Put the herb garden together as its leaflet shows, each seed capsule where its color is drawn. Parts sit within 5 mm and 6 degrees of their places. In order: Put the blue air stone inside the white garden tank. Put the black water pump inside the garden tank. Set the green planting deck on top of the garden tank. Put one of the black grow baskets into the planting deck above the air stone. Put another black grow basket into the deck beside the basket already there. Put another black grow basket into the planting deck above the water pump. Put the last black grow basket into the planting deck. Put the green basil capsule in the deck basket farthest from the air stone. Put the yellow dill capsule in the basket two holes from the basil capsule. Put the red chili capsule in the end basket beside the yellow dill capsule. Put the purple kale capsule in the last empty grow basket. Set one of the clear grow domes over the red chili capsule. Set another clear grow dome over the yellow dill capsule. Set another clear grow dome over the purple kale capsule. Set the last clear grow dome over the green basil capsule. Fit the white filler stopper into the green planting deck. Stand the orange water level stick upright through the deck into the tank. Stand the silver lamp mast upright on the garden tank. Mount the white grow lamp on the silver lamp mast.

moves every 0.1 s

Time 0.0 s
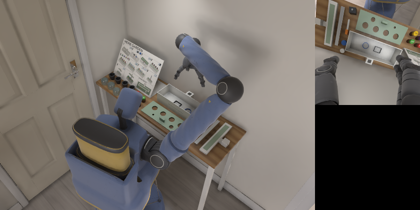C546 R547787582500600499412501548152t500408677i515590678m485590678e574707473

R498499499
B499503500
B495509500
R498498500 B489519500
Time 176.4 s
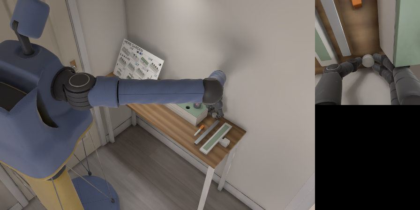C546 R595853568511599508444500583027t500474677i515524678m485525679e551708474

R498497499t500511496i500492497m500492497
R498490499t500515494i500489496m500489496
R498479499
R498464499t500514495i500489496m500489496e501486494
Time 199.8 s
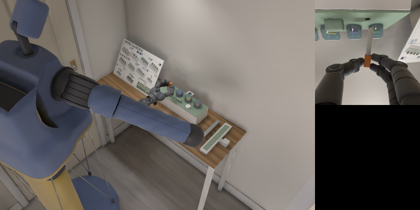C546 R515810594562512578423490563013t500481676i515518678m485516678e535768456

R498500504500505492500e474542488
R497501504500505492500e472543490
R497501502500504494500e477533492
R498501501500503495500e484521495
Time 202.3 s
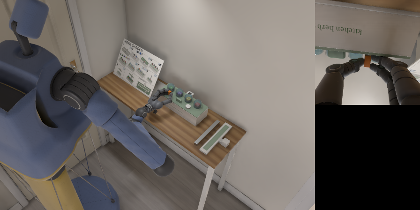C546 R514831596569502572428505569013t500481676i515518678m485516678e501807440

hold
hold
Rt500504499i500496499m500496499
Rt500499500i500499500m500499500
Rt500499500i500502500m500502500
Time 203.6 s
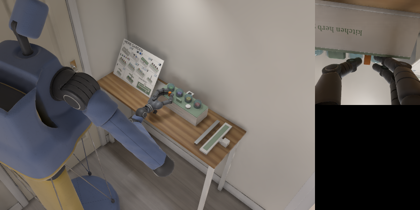C546 R514831596569502572428504569030t500473676i515527678m485525678e501807439

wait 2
R498499499i500502501
R496496497e496502495
R493490494e494503490
R491485491500499501500i500500501
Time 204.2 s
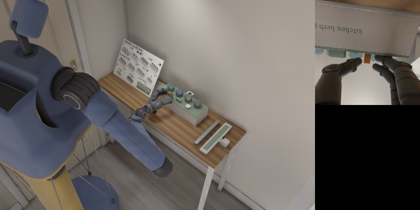C546 R512829595569503572428504569031t500473676i515529679m485525678e499808436

R492484490500497504500i500498499
R496487488501495508500i500497499
R501490486501492511500
R505492484501490513500
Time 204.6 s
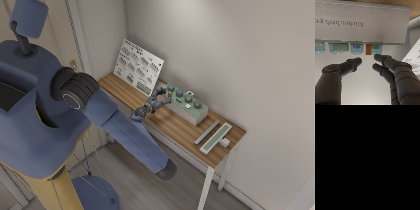C546 R511825590563509577423496564030t500473676i515527678m485525678e506799429

R508494482500489515500
R509495481498489515500
R511495480497490514500
R512496479496490514500
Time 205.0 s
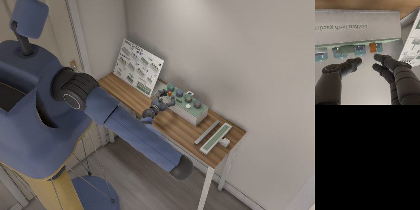C546 R515824582549522584418480553030t500473676i515526678m485525678e522773417

R514497479495491514500
R516498478494492514500
R519498476492492514500
R522498473491492514500
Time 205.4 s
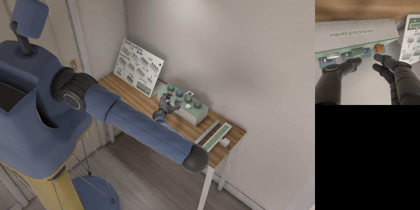C546 R521824573534536587418467546030t500473676i515526678m485525678e534741410

R526499470488494514500
R530500468485495512500
R534500467483497509500
R536500466482499507500
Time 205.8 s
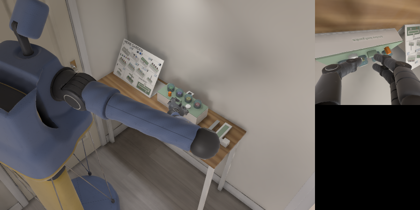C546 R533825560521556580421461547030t500473676i515526678m485525678e538709406

R537501467481501504500
R537502470480503501500
R536504473480504498500
R535504475481504497500
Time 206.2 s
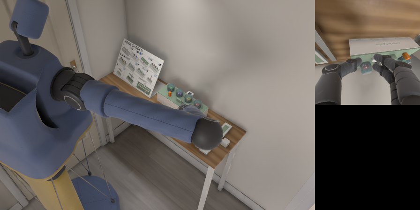C546 R548828546521575562424473559030t500473676i515526678m485525678e537695405

R533505478481504496500
R532506480480504496500
R531507483480504497500
R531508484480504498500
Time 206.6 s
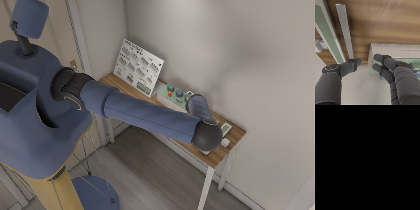C546 R562831537527588539426493567030t500473676i515526678m485525678e538701406

R529511486480504500500
R527513488481504501500
R522514491482503502500e505558532
R515516494484503503500e504553535
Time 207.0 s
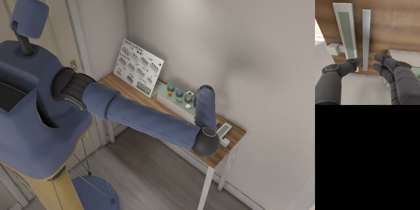C546 R574838530525596512429510569030t500473676i515526678m485525678e540727417

R508512499488502503500
R502508501492501502500
R499503501
R498501500498501500500
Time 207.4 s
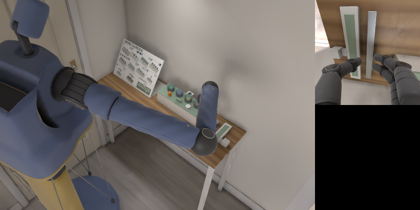C546 R576841530523597503429514569030t500473676i515526678m485525678e541733423

hold
hold
hold
hold
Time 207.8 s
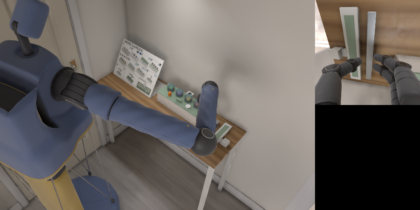C546 R576841530523597502430515570030t500473676i515526678m485525678e541734423

R498505500
R498512500499500499500
R498519500
R498522500t500503500i500496500m500496500
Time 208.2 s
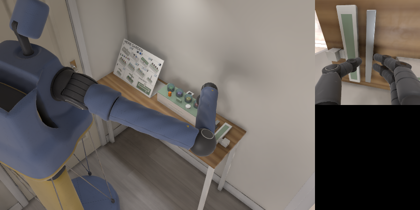C546 R575848530523597501430516569030t500473676i515526678m485525678e540739425

R498520499t500504500i500495500m500495500
R499515499t500504500m500495500
R499507500t500504500i500495500m500495500
Rt500501500i500495500m500500499
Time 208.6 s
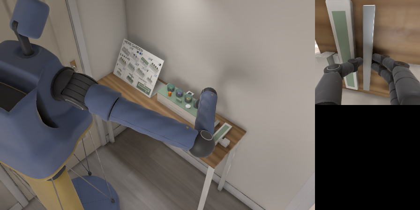C546 R575854530523597501430516569022t500476676i515522678m485521678e540740425

Rt500501500i500499500m500499500
Rt500511496i500492497m500491497
Rt500523490i500484493m500482493
Rt500531485i500477490m500476490
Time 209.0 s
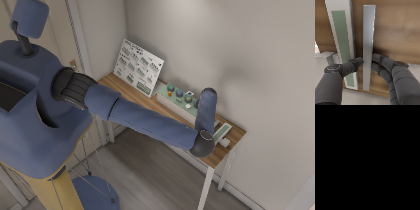C546 R575854530523597501430516569019t500478676i515520678m485520678e540740425

hold
R498492500501500500500i500477490m500476490
R498486500502502499500
R498481500505507499500
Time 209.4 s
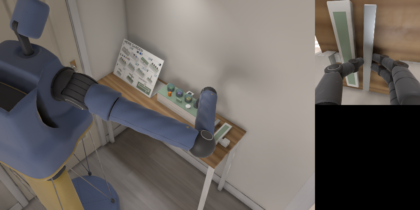C546 R575851530524597503432515571018t500479675i515520678m485520678e540739424

R498479500509511499500
R497478502512513499500
R496478504513514500500
R496479506513514501500
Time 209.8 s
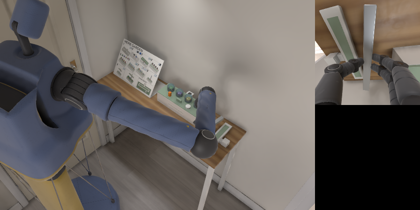C546 R574843531527595513447503585018t500479675i515520678m485520678e540729417

R496479506513514502500
R496479507513514503500
R495479508513513503500
R495479509513513504500
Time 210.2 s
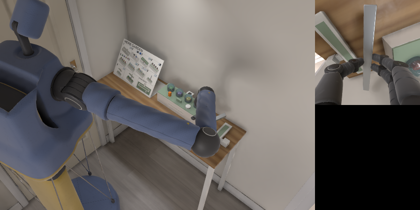C546 R573835535527593525465485593018t500479675i515520678m485520678e539718412

R495480509513513505500
R495480510513513506500
R494481510513513507500
R494481511512512507500
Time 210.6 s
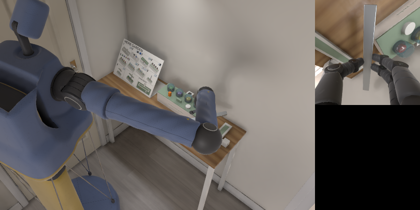C546 R572827540526590536486466593018t500479675i515520678m485520678e539708408

R494481511512512508500
R494481512512512509500
R495481512512512509500
R494482513512512509500
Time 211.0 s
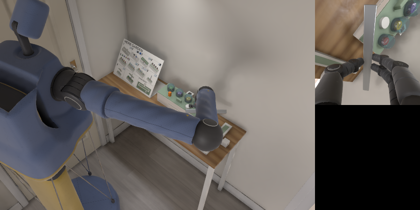C546 R570820545523585547508451587018t500479675i515520678m485520678e538700406

R493482513511511510500
R493482513511511510500
R493483513511511511500
R494483513510511511500
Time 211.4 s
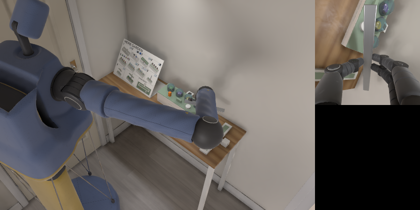C546 R568814551519581556530441575018t500479675i515520678m485520678e537695405

R494482514510511511500
R493482515510512511500
R492482516510512512500
R492483516510511511500
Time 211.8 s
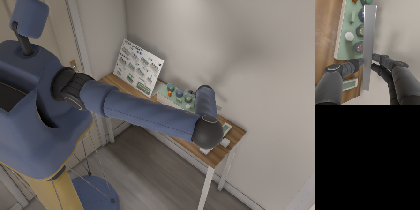C546 R565807558517575564552438559018t500479675i515520678m485520678e537694405

R492483516510511511500
R492484516510511512500
R492484516510511512500
R492484517510511511500
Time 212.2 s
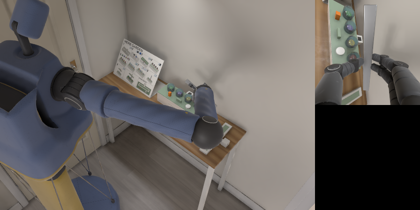C546 R563801565516568571570441541018t500479675i515520678m485520678e537695405

R492483518510511511500
R492483518510512511500
R491484518510512511500
R490485519510512511500
